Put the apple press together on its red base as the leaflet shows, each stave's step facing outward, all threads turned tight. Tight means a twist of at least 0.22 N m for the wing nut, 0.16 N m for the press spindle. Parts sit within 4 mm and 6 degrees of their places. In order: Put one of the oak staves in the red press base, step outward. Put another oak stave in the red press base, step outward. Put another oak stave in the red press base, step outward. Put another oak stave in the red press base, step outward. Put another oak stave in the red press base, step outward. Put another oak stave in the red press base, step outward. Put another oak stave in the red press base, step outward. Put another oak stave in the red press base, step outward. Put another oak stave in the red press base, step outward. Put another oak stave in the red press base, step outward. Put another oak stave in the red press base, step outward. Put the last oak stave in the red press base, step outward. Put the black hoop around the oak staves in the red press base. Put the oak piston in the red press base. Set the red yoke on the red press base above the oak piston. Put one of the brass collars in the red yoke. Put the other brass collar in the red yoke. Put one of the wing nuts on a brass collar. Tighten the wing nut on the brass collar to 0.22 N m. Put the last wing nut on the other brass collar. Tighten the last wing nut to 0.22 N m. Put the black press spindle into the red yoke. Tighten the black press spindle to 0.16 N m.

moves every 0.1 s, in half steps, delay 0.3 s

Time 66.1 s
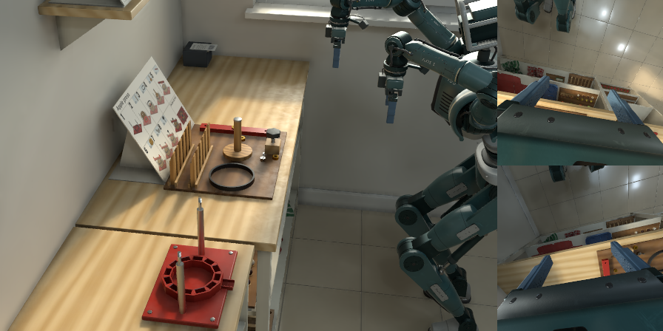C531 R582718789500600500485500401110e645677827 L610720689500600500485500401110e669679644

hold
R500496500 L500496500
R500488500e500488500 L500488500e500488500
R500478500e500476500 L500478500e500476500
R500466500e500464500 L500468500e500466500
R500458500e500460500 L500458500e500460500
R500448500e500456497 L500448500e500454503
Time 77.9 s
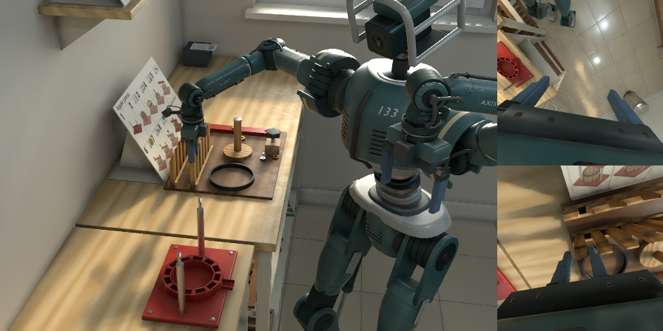C531 R463762688499600502515498599031e523688728 L581671505500600500559500420110e655630514

hold
hold
hold
R500478500
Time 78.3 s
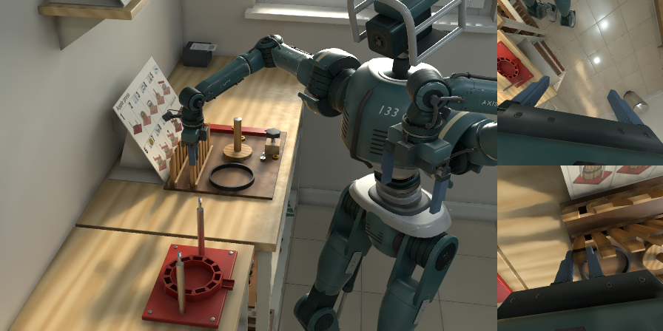C531 R463763688499600502515498599023e522686727 L581671505500600500559500420110e655630514

R500452493500498500500
R497442468500490500500
R496452436500478500500
R491468400500466500500
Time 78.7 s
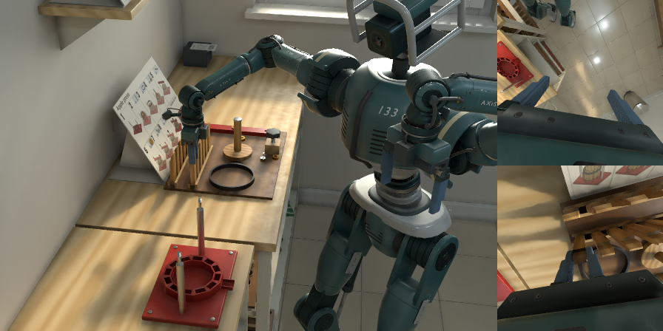C531 R463759688499600502515498599023e524687728 L581671505500600500559500420110e655630514

R490482374498458499500
R490490364498454499500
R492490363498454499500
R492490363498454499500e415460407
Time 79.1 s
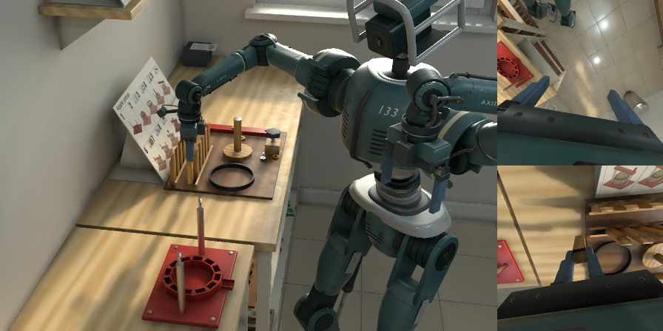C531 R461751668499600501492498600023e512682721 L581671505500600500559500420110e655630514

R490490362498454499500e421460399
R489488363499454502500
R492490363498454499500
R490488362498454499500
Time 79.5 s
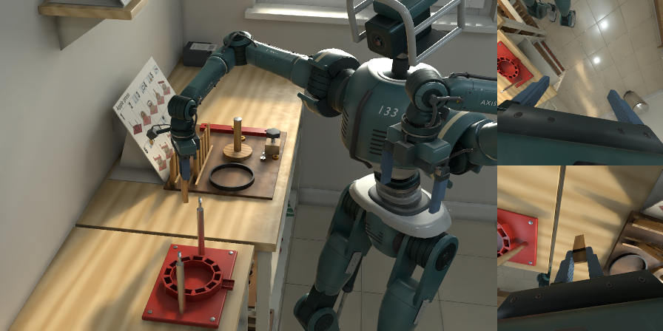C531 R459749639499600501459499591023e494674702 L581671505500600500559500420110e655630514

R492488363498454499500
R492490363499454502500
R494490362499454502500
R505488365497454500500e493498374
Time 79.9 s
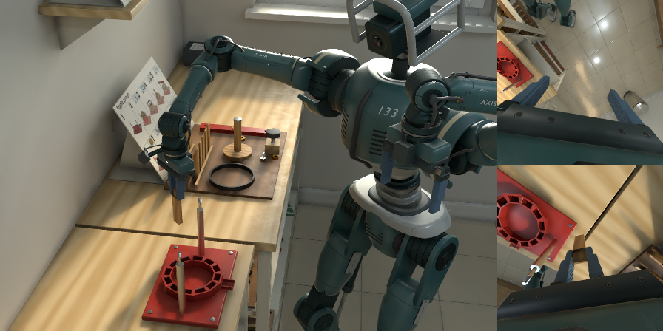C531 R457747610500600500431500572023e483671677 L581671505500600500559500420110e655630514

R518488365498454499500
R532488369500454500500
R544492377500454500500
R541504400499462502500
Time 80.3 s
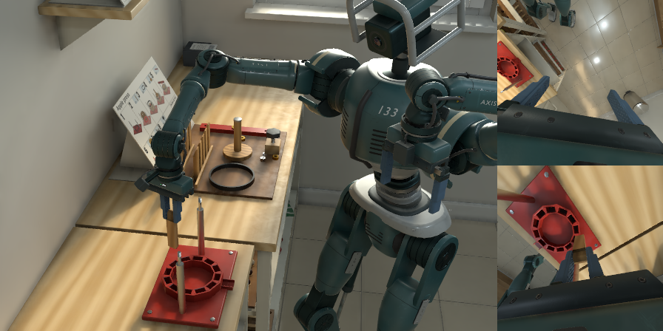C531 R458745581500600500411500545023e481671650 L581671505500600500559500420110e655630514

R533520427499472502500
R519536459497486500500
R508544483498494499500
R500532497
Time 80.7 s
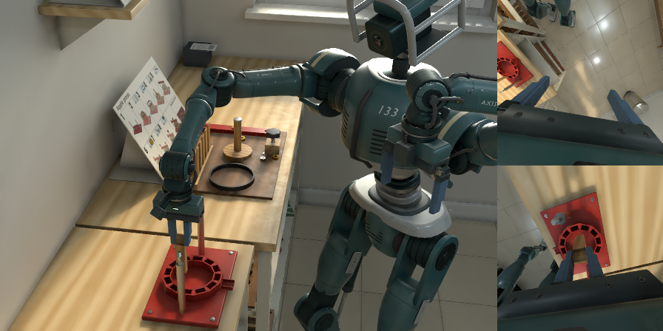C531 R466745559500600500402500518023e486675629 L581671505500600500559500420110e655630514

R500514500
hold
hold
hold
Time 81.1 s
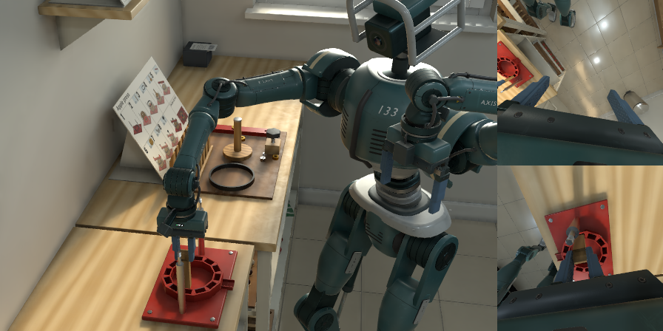C531 R467752557501600500401501515023e487679627 L581671505500600500559500420110e655630514

R499510504
R501520508499500502500
R502530507
R500532503
R500534500
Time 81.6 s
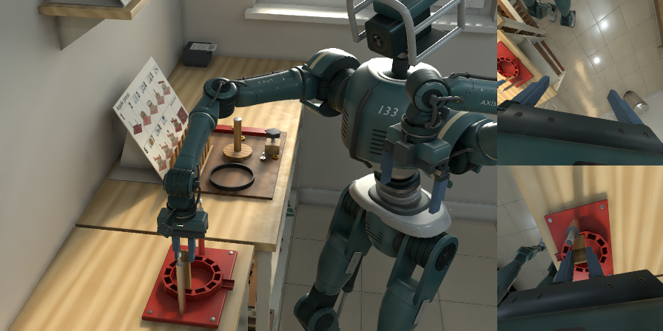C531 R467753557500600500401500515023e486679628 L581671505500600500559500420110e655630514

R500532500
R500520500
R500510500500500500510
R500504500500500500508
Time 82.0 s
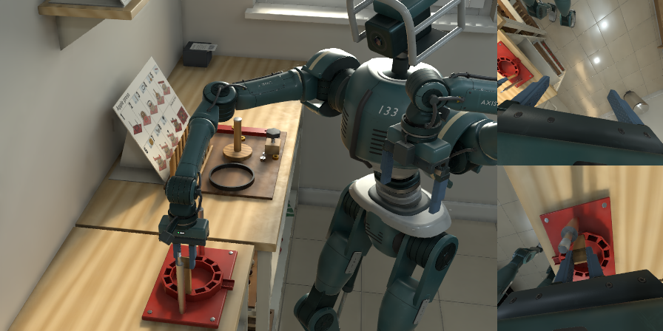C531 R468760558500600499401500515023e487683627 L581671505500600500559500420110e655630514

hold
hold
hold
hold
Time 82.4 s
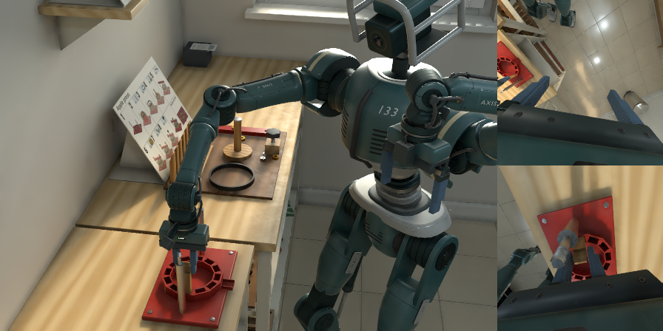C531 R467762558500600499401500515031e487684627 L581671505500600500559500420110e655630514

R500472500
R500446503
R497432518
R494438538
R487458570
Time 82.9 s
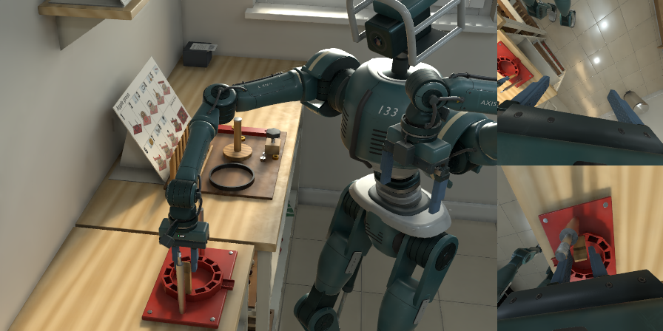C531 R467757558500600499401500515031e486681628 L581671505500600500559500420110e655630514

R482480599500500500497e476472597
R479494620e481476614
R480496628501500498500
R479498630
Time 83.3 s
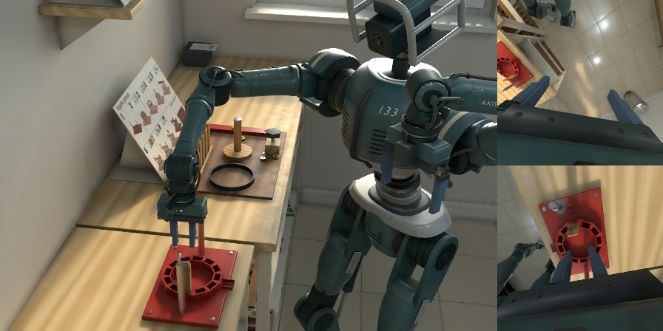C531 R465748572499600499401499515028e482674643 L581671505500600500559500420110e655630514

R479496630
R479498630
R479496630
R479496630
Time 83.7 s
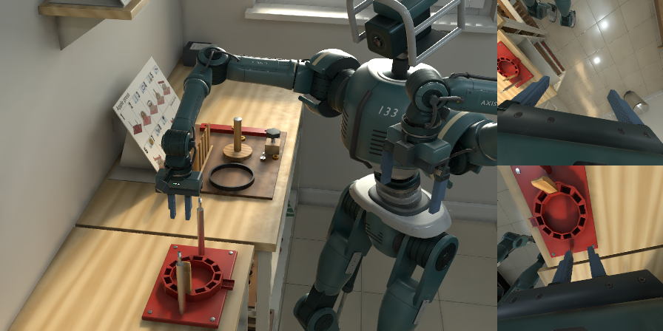C531 R461747599500600499401500515028e481672669 L581671505500600500559500420110e655630514

R478496627e541506602
R478498627e545510592
R480498628e552512587
R479496630
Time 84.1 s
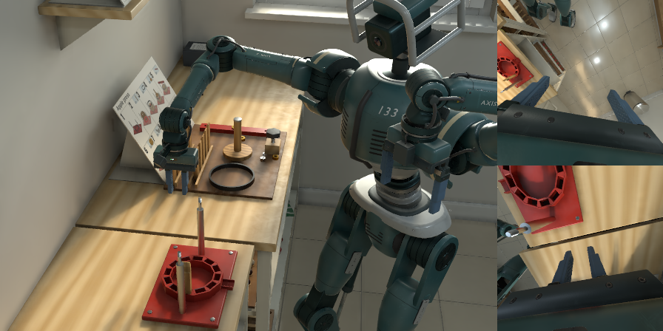C531 R457746626500600499401500515028e488673693 L581671505500600500559500419110e655630514

R477496629
R479496630503500500500
R479496630
R478496627
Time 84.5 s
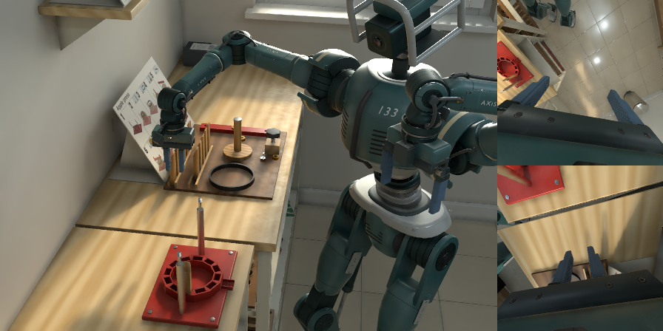C531 R452745654500600499401500515028e500677711 L581671505500600500559500420110e655630514

R479500620
R483512598
R488526571
R492540540
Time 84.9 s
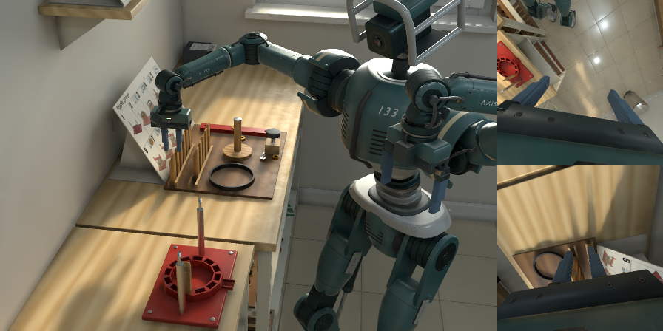C531 R448745681500600499401500515028e511682721 L581671505500600500559500420110e655630514

R498544516
R499530502
hold
hold
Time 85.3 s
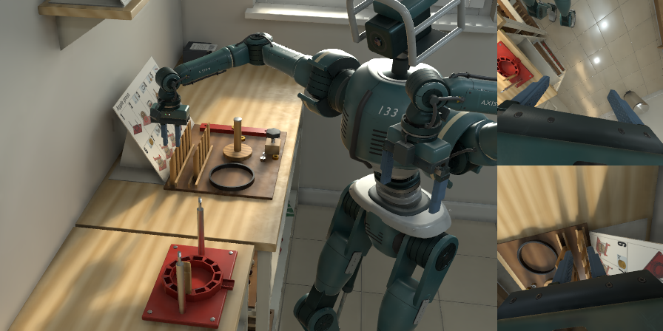C531 R447752691500600500401500515028e513683722 L581671505500600500559500420110e655630514

R500500500
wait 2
R500518503500502503500
R502536504498502506500
R502548504
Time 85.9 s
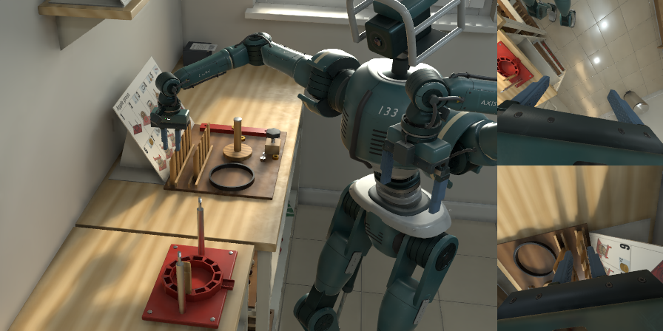C531 R446754691500600500401500515028e513683722 L581671505500600500559500420110e655630514

R500552503
R498546499
R501538498500500500472
R500524500
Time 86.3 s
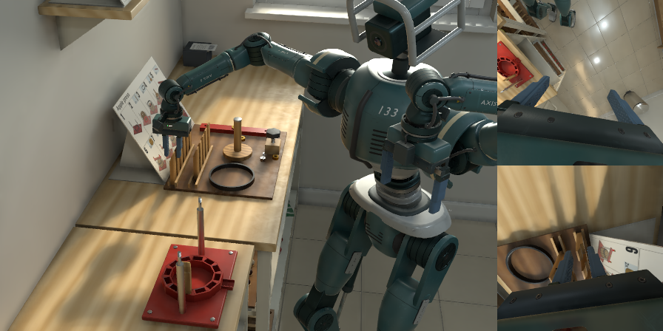C531 R447763692497600499401498516028e512683721 L581671505500600500559500420110e655630514

R500512500
hold
hold
R501474498
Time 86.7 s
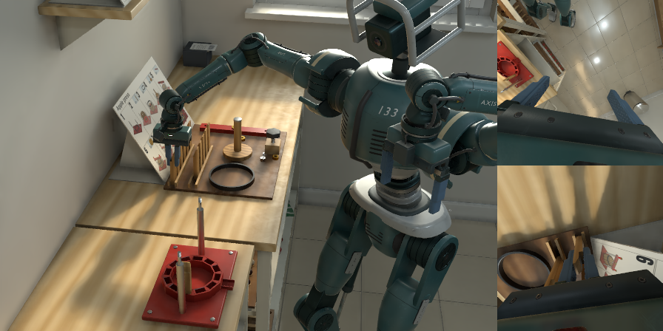C531 R446768691497600499401497516013e510682720 L581671505500600500559500420110e655630514

R502448491500498500500
R504442468500492500500
R507452438500486500500
R508470403501478498500
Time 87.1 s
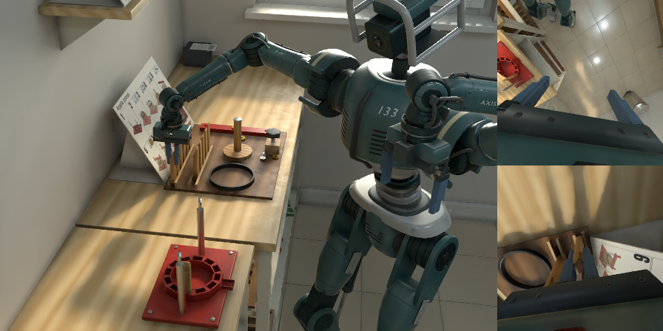C531 R447763691497600499401497516013e512682721 L581671505500600500559500420110e655630514

R512484379501472498500
R516492367501470498500
R516492364498468499500e441480439 Le498500499
R516490364498468499500
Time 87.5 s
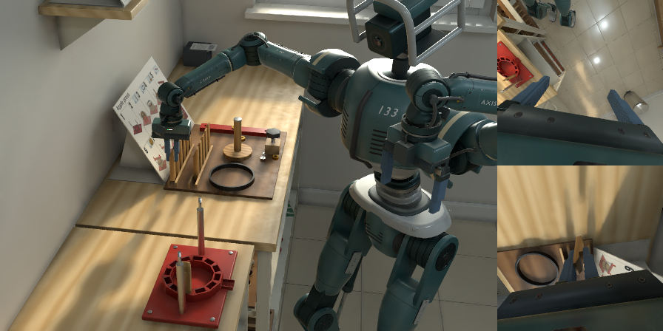C531 R448756672498600499400498501013e506681717 L581671505500600500559500420110e655630514

R515488365500470500500
R518492365500468500500
R515492365498468499500
R515492365500468497500
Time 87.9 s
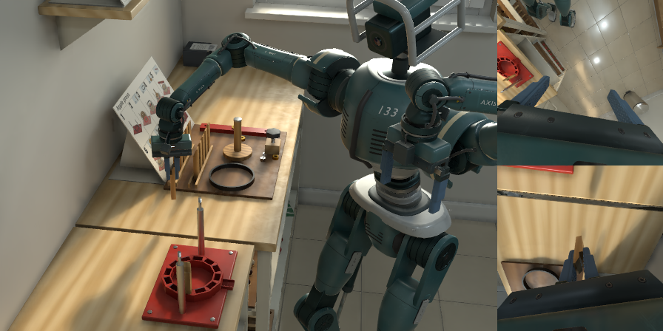C531 R452754643498600499402498478013e494677702 L581671505500600500559500420110e655630514

R515490365500470500500e459486388
R515490365500470500500e469488386
R513490364500470500500e479496383
R515492365500468500500e488500377
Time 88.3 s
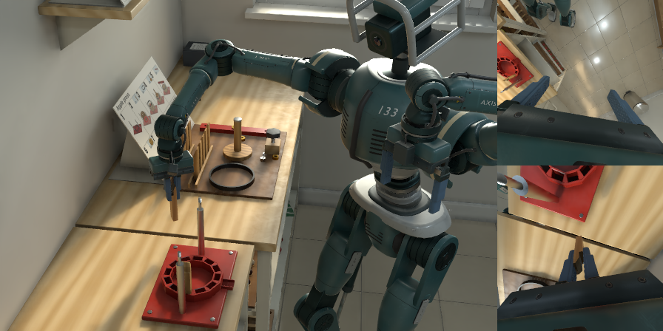C531 R455752615500600500410500456013e483675680 L581671505500600500559500420110e655630514

R515490365500468500500
R515490365500468500500
R516494371500470500500
R513506394499476502500
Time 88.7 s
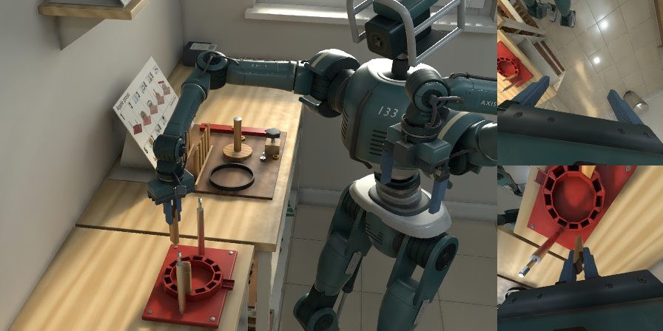C531 R458750586500600500423500436013e480674654 L581671505500600500559500420110e654630514

R510522422499482502500
R503536457497490500500
R501542483
R497532498
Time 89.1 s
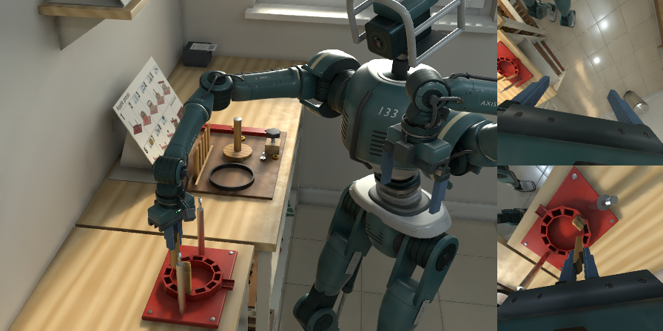C531 R461751563500600501436501423013e485679631 L581671505500600500559500420110e654630514

hold
R499502502
hold
hold
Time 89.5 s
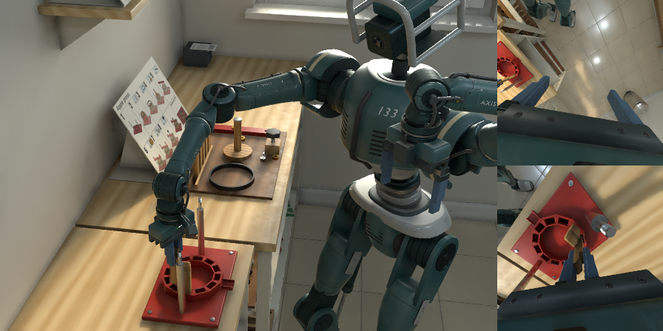C531 R460758560500600500437500422013e486683628 L581671505500600500559500420110e654630514

hold
R497508500500498500500
R493516502
R494524501499498502500
R497528500
R501532498
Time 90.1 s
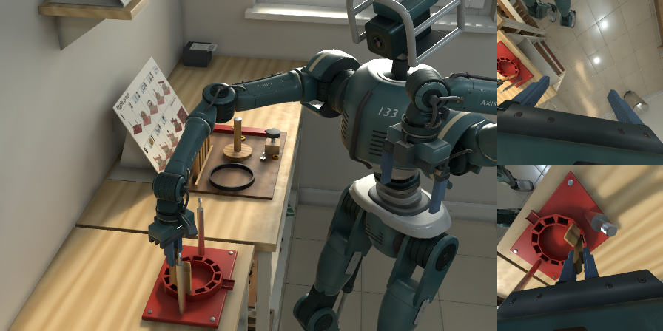C531 R460759561500600500437500422013e486684628 L581671505500600500559500420110e654630514

R500530500
R500520500
R500510500500500500515
hold
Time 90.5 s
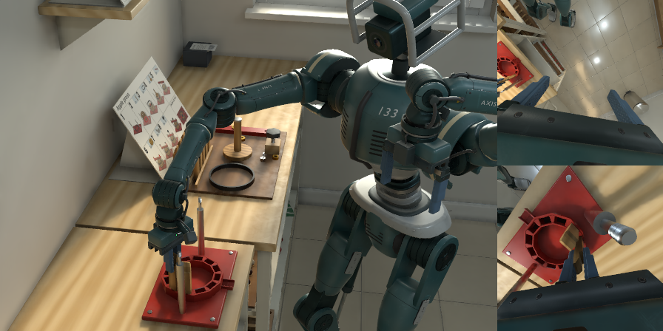C531 R459765561500600499438499422013e487687627 L581671505500600500559500420110e654630514

hold
hold
hold
hold
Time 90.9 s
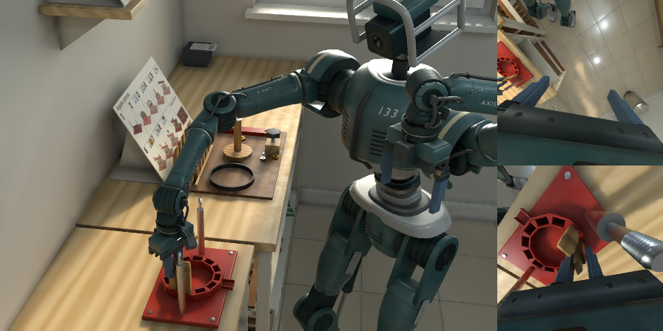C531 R459767561499600499438499422028e487688627 L581671505500600500559500420110e654630514

R500472500
R500442503
R498420509500502500500
R500420523501504498500
R500440556501512498500
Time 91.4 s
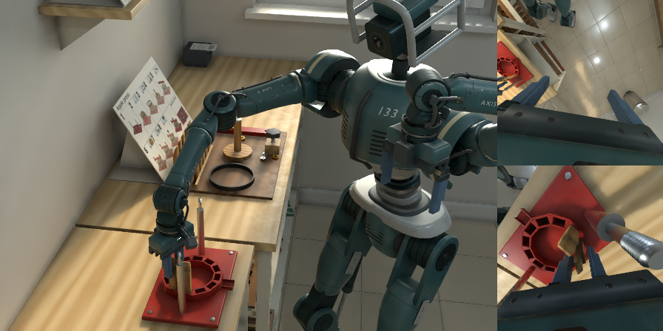C531 R459763561499600499438499422028e486685628 L581671505500600500559500420110e654630514

R502464590500520500500e474460596
R503484618500526500500e477468619
R505494632501530498500e488476631
R504498639501530498500e498488632
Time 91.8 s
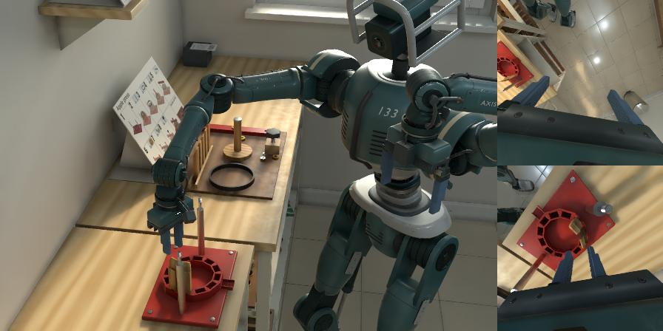C531 R460749569500600499433499426028e482676642 L581671505500600500559500420110e654630514

R504498639501530498500e511490634
R504498639501530498500
R504498639501532498500
R504498639501532498500
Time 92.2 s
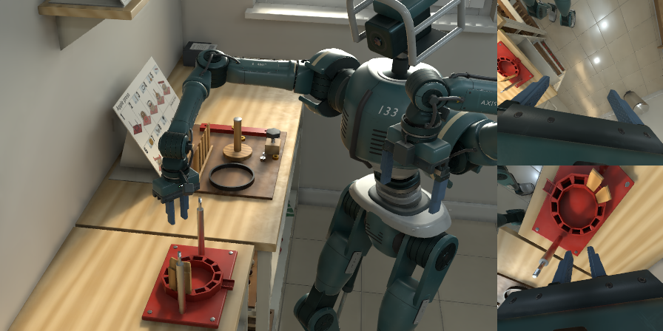C531 R461747596499600499419499441028e481672670 L581671505500600500559500420110e655630514

R503498641501530498500
R503498641503530500500
R504498639503530500500
R504498639501532498500
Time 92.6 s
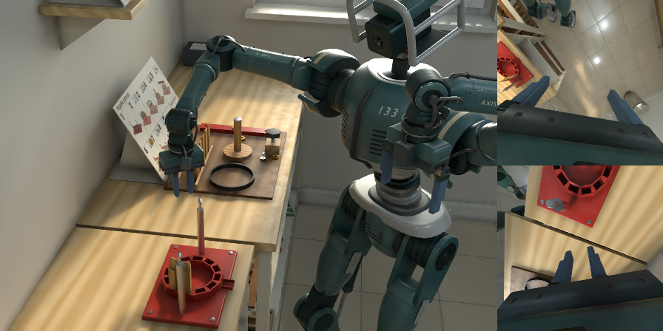C531 R462746626500600499408499461028e490674697 L581671505500600500559500420110e655630514

R504498639501532498500
R504498639501530498500
R503498638503530500500e591540559
R503498638503530500500e586540548
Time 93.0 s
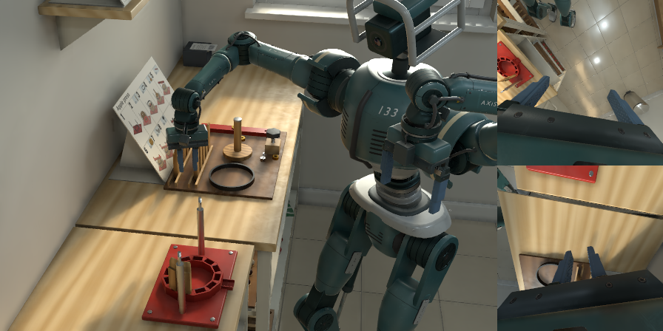C531 R463745655500600499401500483028e508681718 L581671505500600500559500420110e655630514

R503500631500528500500
R505512612501524498500
R502524582503518500500
R499538547503510500500
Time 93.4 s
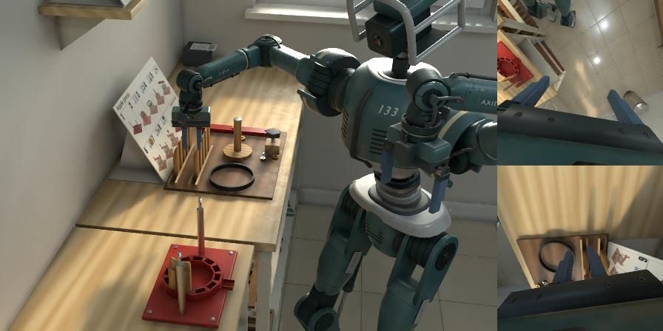C531 R464745684500600499400500505028e527688729 L581671505500600500559500420110e655630514

R500544520
R499532504500502500500
R500514500
hold
